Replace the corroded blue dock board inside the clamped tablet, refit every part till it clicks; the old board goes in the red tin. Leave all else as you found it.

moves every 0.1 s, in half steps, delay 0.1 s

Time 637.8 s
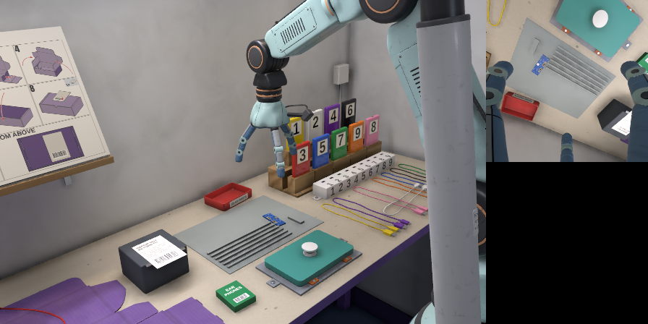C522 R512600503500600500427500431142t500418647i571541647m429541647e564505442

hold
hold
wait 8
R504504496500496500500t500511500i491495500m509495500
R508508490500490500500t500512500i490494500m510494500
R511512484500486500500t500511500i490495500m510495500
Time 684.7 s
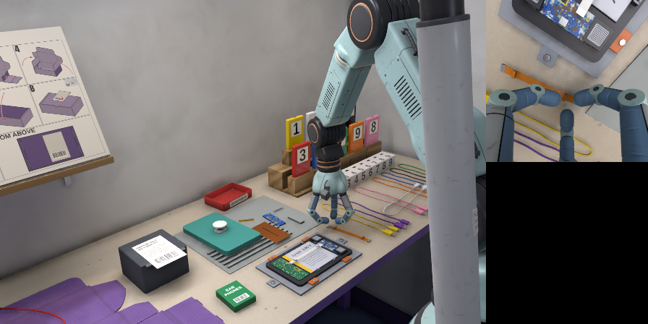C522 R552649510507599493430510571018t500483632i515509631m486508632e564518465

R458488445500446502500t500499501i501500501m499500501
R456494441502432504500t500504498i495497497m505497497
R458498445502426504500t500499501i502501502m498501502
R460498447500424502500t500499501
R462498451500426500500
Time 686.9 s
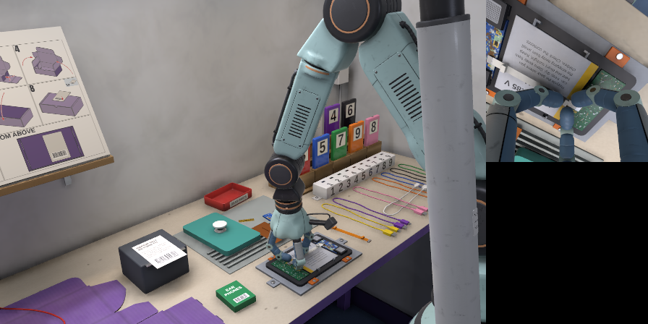C522 R523652471508599507426511434010t500487632i512507633m489507633e550512445

Rt500505497i492496495m508496495
Ri494496495m507496495
Rt500502499i496498498m504498498
R500496500
R500492500
R500488500m504497497
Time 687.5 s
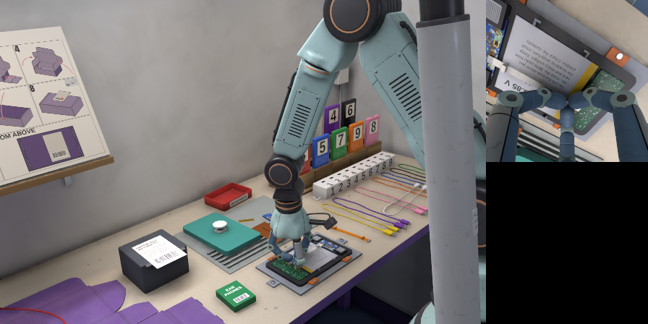C522 R523652471508599507426511434005t500490631i509506632m491505632e550512445

R500488500t500502500i496497497
R500488500
R500486500
R500486500
R500486500
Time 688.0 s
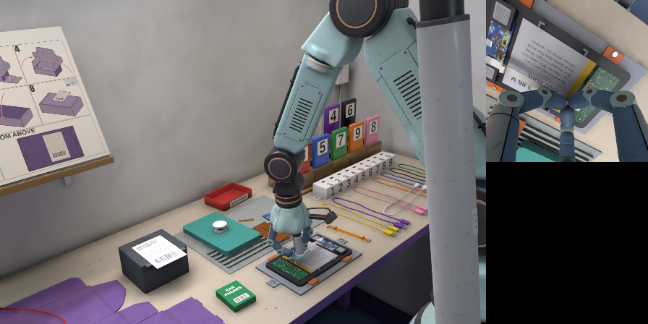C522 R523649471508599507426511434005t500490631i509505632m491505632e552510443

R500490500
hold
Rt500501500
hold
R500498500
R500488502
R496474506i496498497m504498497
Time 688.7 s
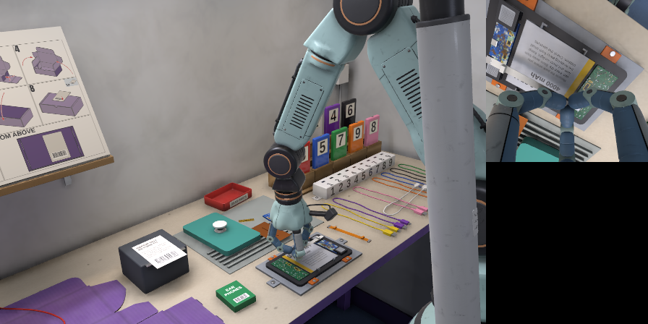C522 R523647471508599507426511434005t500490631i509505632m491505632e554509442

R489462520
R479458537
R466466561t500500501m503498498
R455478580i497498498
R449488590
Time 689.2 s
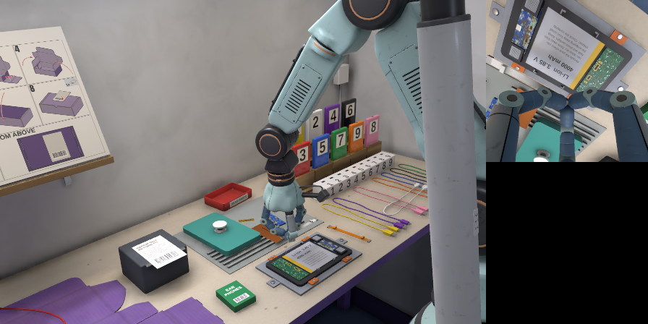C522 R518638479508599507426510434005t500490631i509506632m491505632e556508441

R449496592i497498497
R447500592m503499498
R447500592m503499497
R445500594
R447502592t500501500i496498497m504498497
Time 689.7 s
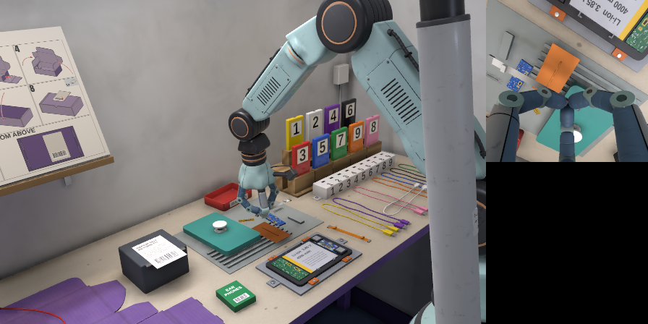C522 R504636504508599506426510434005t500490632i509505632m491505632e547519453

R447502594
R447504594
R449510590
R453522582
R470546551
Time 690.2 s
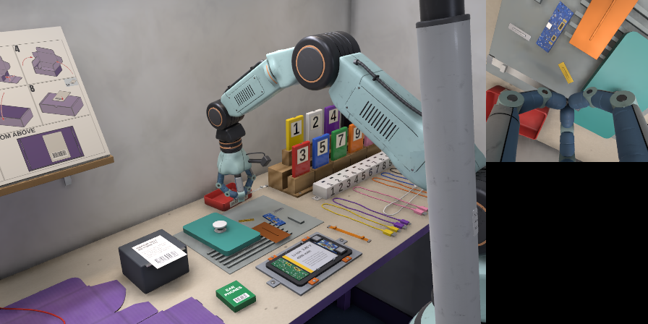C522 R489637529508599506426510434005t500490632i509506632m491505632e538539467

R489566520
R498566504
R500556500t500500501m503499498
R500540498
R498524498
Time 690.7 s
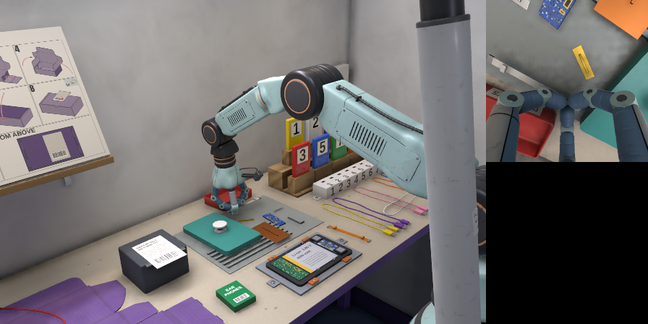C522 R485652536508599507426510434005t500490632i509506632m491505632e533553473

R500512500
hold
R500502500
hold
Ri497499498
Ri499500499m501500499
Rt500499500i501501500m499501500
Rt500496500i503502500m497502500
Rt500494500i505503500m495503500
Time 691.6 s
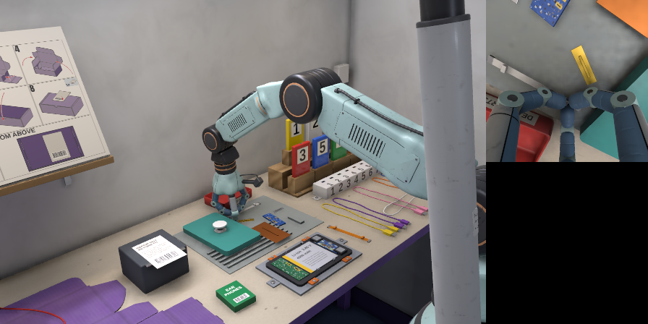C522 R485655536508599507426510434006t500490632i510506632m491506632e533555474

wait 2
Rt500498501
Rt500498501
R500498500
R500494500
R500490500
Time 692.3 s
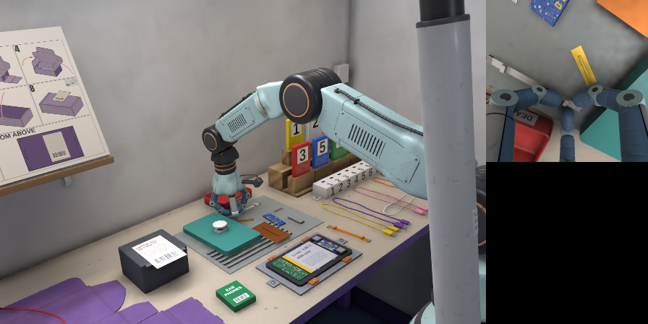C522 R485655535508599507426510434017t500483632i514509632m486509632e533555474

R500486500m499500500
R500484500
R500482500
hold
hold
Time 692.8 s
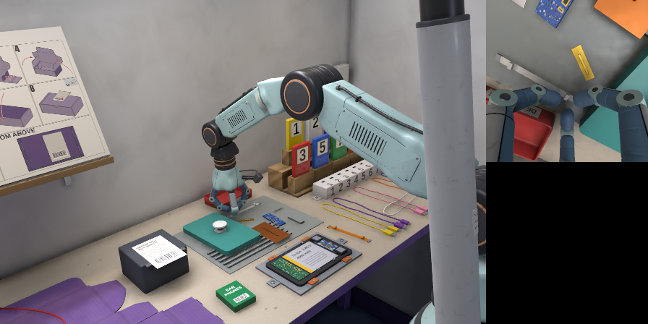C522 R485651535508599507426510434018t500483632i514509632m486509632e534553473

R500500500
hold
R500496500t500494500i506503500m494503500
R502486498t500489500i510505500m490505500
R508476494
R525472479
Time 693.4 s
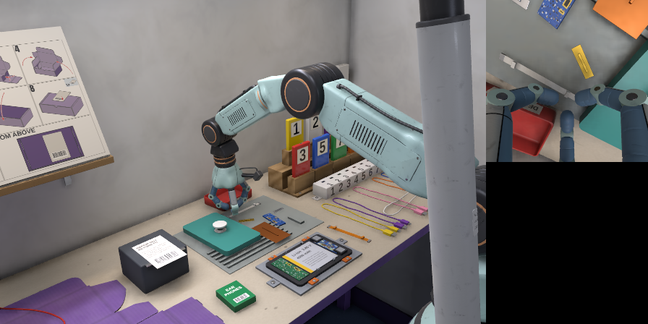C522 R485650535508599507426510434027t500478633i518511632m481511632e534551473

R545476464
R562482450498498502500
R572490440
R576494435496500502500
R578498433
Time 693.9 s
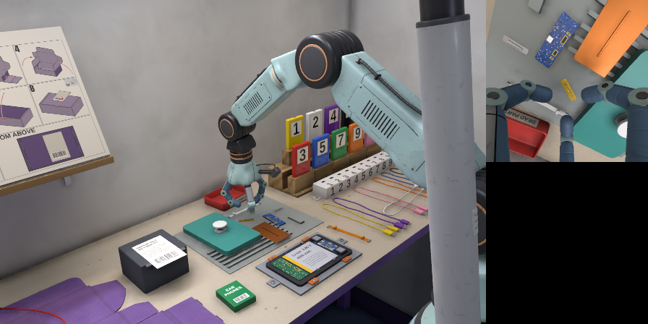C522 R498644525506600507426509433040t500472632i524514632m476514632e542534466

R580500433496500502500
R582500433494500502500
R580500433494500502500
R580500433496500502500
R578500433496500504500
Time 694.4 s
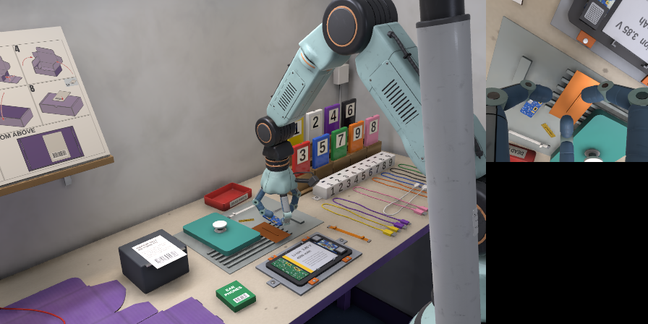C522 R520644507503600504426505433040t500472632i524514632m476514632e553518458

R580500435496500502500
R580502433496500502500
R576504435496500502500
R568510444
R558518452
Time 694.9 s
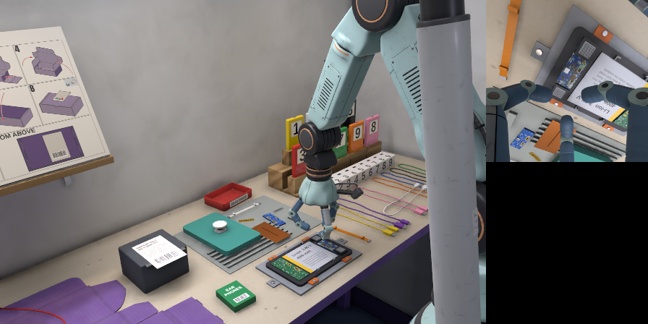C522 R542645489500600501426501433040t500472632i524514632m476514632e564508449

R543528465
R527532477498500500500
R514528490
R504520498
R500512500
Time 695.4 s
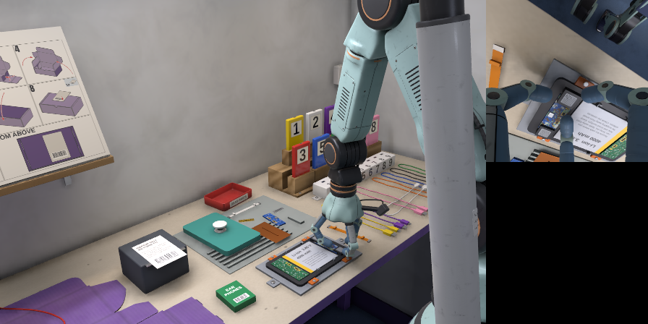C522 R552652481500600500426500433040t500472632i524514632m476514632e565509451

hold
hold
Rt500508500i495497500m504498501
Rt500514500i490494500m510495501
Rm510495501
Rt500503500i496498500m505497500
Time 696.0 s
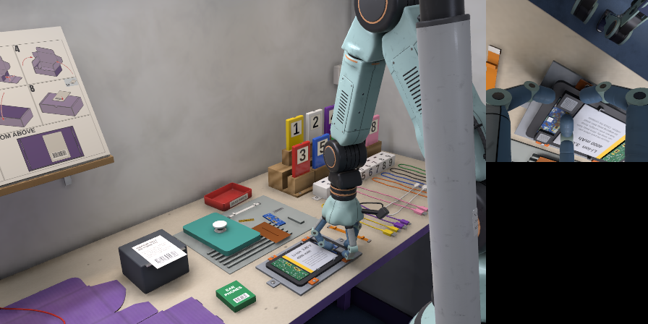C522 R552653481500600500426500433031t500478633i521512632m479512632e565509452

Rt500497499i497499498m502499498
R500502500t500500497i492496494m506497495
Rt500505495i488494491m511494492
hold
hold
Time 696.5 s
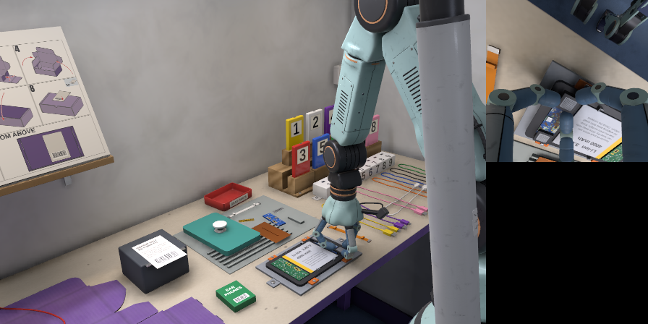C522 R552653481500600500426500433022t500483630i518509632m482509632e565509452

Rt500506498i486493492m512494493
hold
R500496502
R500492502i486493491m512494492
R500488502t500505497
R500490500t500503498i490496494m509496494
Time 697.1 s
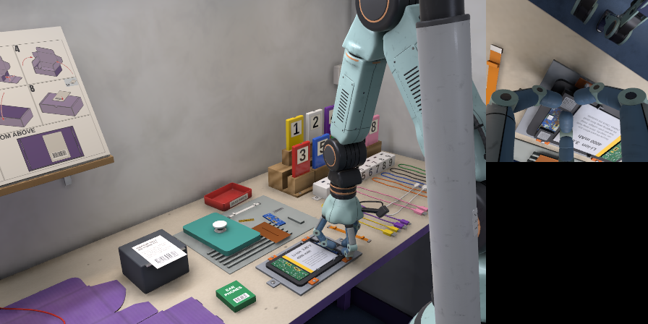C522 R552652481500600500426500433020t500484631i517508632m483508632e565509451

R500488498t500501499i493498496m506498497
R500486500t500499500i495499498m504499498
R500486500
R500486500i495500498
R500490500
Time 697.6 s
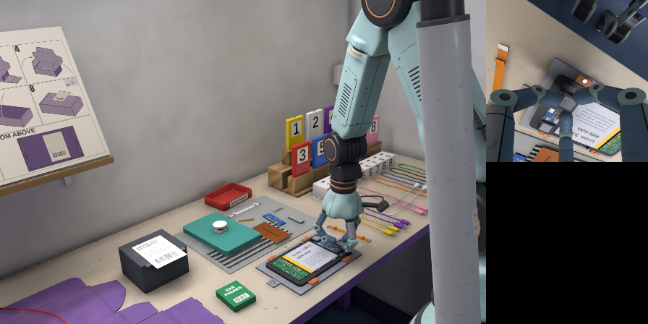C522 R552648481500600500426500433021t500484631i517508632m483508632e567507448

hold
hold
Ri495499497
R498500498
R492496492
R483490483i496500498m503500498
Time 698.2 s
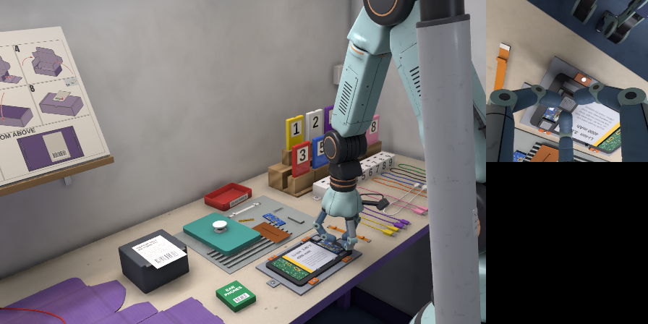C522 R552647481500600500426500433021t500483631i517508632m482508632e567506447

R473492471t500499501
R463496459500498500500
R454504452
R452512450500496500500i497501499m503500499
R463524463
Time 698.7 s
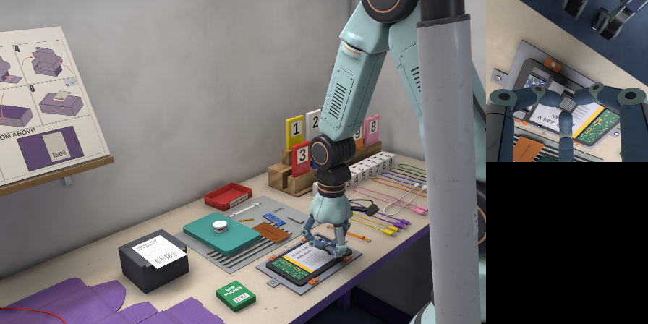C522 R542647471500600501427500432021t500483632i517508632m482508632e565505442

R479532479
R492530490
R498522496i497500499
R500510498
Rm504500499
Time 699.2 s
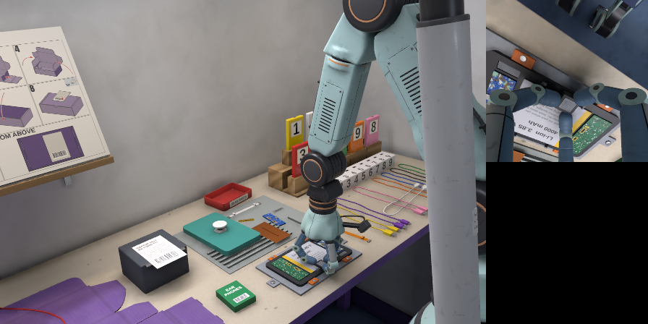C522 R538653466500600500427500431022t500482632i517508631m482508632e558508445

hold
hold
Ri498500500m502500500
Ri499500500m501500500
Rt500498500i502501500m498501500
Rt500495500i504502500m496502500
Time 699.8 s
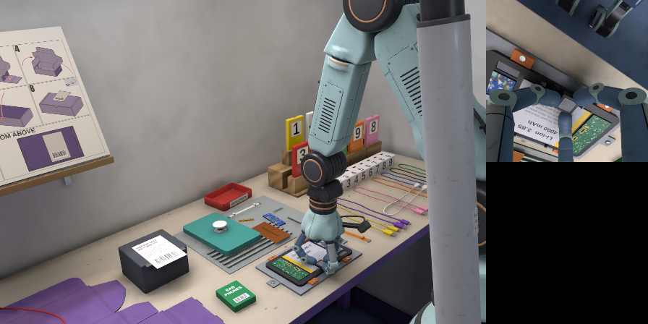C522 R538653466500600500427500431022t500482632i517507631m481508632e558508445

Rt500491501i507505501m494505500
Rt500490501i508506502m493506501
Rt500491502i508507503m494507502
Rt500493502i507507503m495505502
R500502500t500495502i506507504m496504502
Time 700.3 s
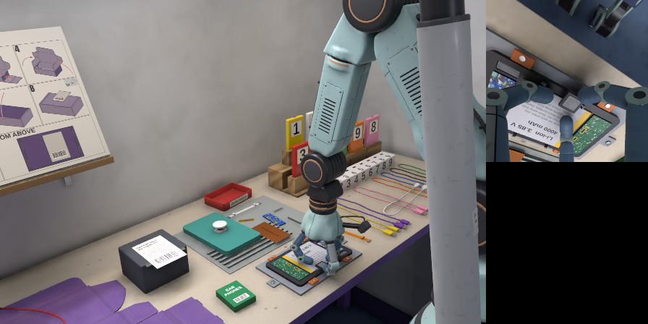C522 R538653466500600500427500431038t500473632i522511630m476514631e558509445

R500500500t500498501i502503501m500500501
R500496500t500500501m502499501
R500490500t500502500i501499500m500500501
R500484500t500508498i493495497m507496497
R502482500t500513494i486491492m513492492
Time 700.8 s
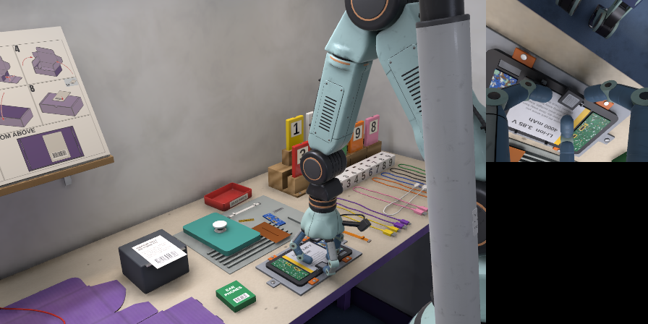C522 R538651466500600500427500431042t500472632i527516633m475514633e559508444

R502486500t500500501i497498500m501500500
R500492502t500495502
hold
Rm496502502
hold
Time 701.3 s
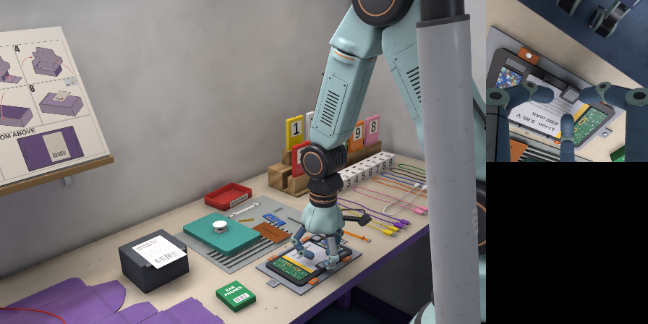C522 R538649466500600500427500431037t500473633i523513632m477513632e561506442

R500498506t500499500i502501500
R501492516m499500500
R501488532
R502490548
R504496564500502500500
R505500576500504500500
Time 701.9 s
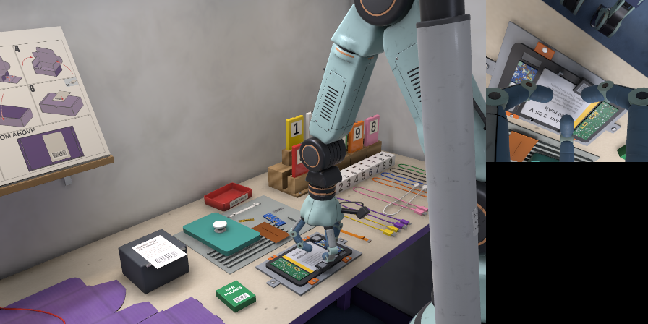C522 R539647473500600500427500431040t500472632i524514633m476514632e562506443

R505504578
R504508570500502500500
R504514556
R501522540
R501524524
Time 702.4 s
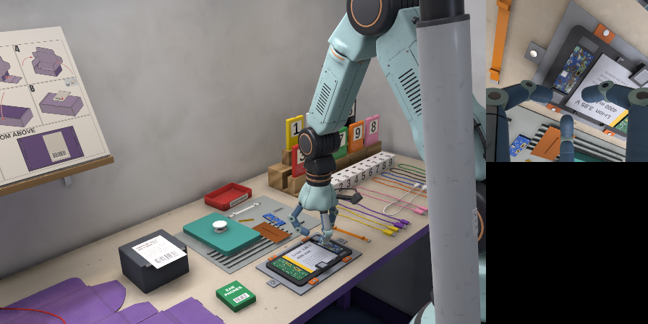C522 R539649492500600499426499433040t500472632i524514633m476514632e561511453

R500520510
R500514502
hold
hold
Rt500507500i495498501m505497500
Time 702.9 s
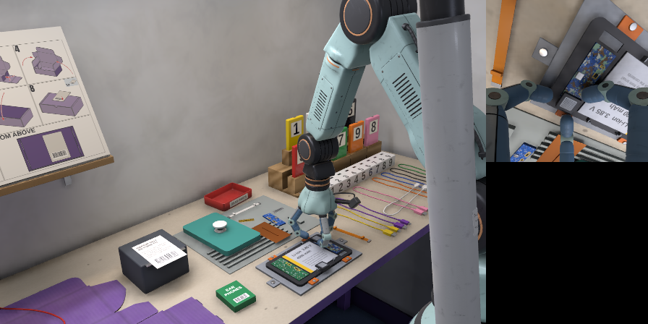C522 R539653495500600500426500433040t500472632i524514632m476514632e560515458

R500500500500502500500t500513500i490495501m510494500
Rm510494500
Rt500503500i495497500m504498500
R500502500t500497499i498499498m503499498
Rt500498497i496498495m505498495
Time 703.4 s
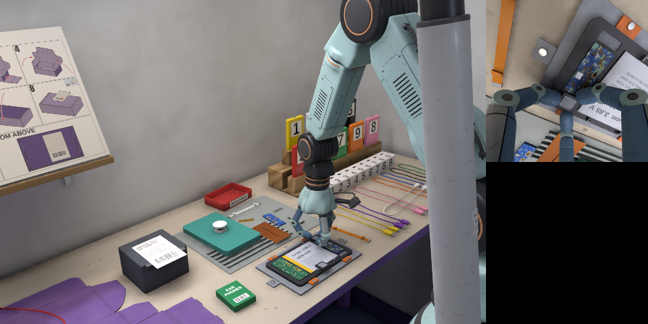C522 R539653495500600500425500433023t500482633i518511633m482510634e560515457

Rt500500498i495497496
R500498500t500502498i494497496m506497495
R502492500i493497496m507497496
R502488500t500504499i491496496m509496496
R500488500t500504499i491496496m510496495
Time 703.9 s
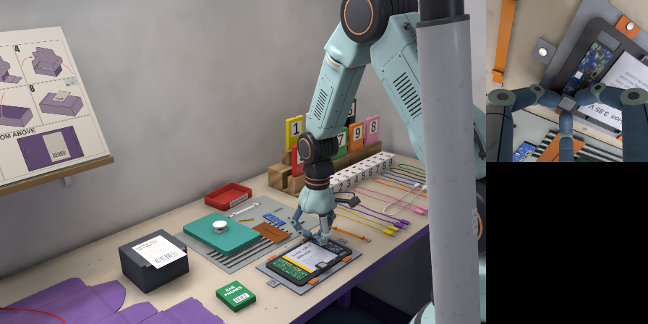C522 R539652495500600500425500433022t500482630i518509631m482508632e560514457

R500488500i491496496
R500488500t500505497i491496495m512496493
R500486500i490496495
R500486500t500506496m513495492
R500490500i489496494
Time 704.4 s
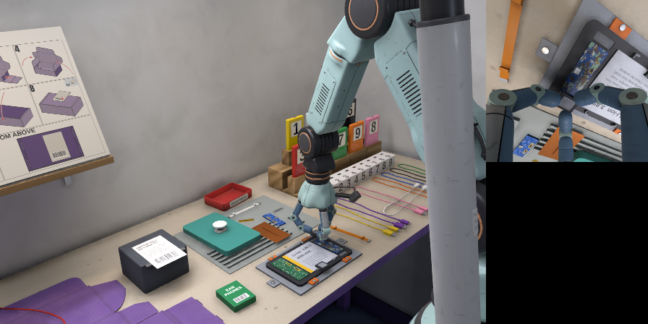C522 R539648495500600500425500433021t500483631i517508631m482508632e561512455

hold
Rm513495491
hold
R498500500t500505497i491496496m512496492
R492496494t500503498i493498498m510497494
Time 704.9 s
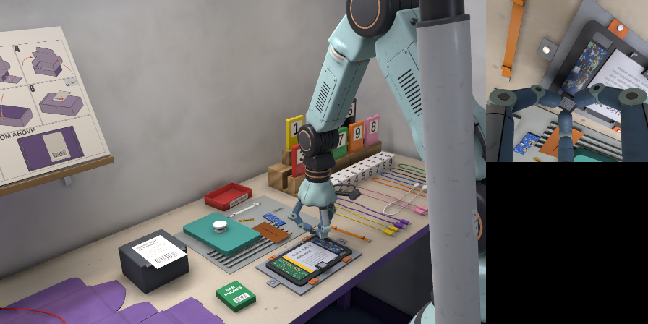C522 R539648495500600500425500433021t500483631i517508630m482508632e562512454

R482490487t500502499i495499499m509498495
R465490477t500501499m508499496
R453496468500502500500t500500499i497500499m506500497
R445506462500504500500m505500497
R445512462500504500500
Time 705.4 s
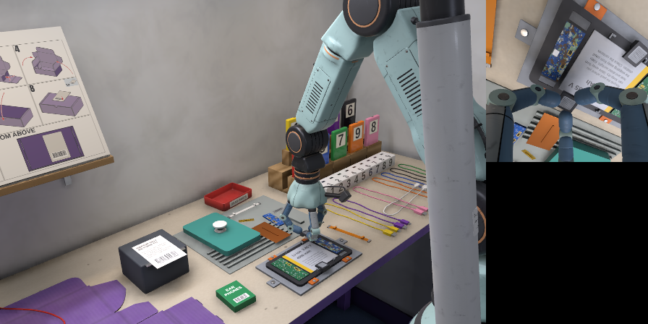C522 R531646489500600500425500434022t500482631i518509632m482508632e560511451

R459524469t500499501m504500498
R475532481t500499501m504499498
R488530492
R496520498
R500510500m504500498
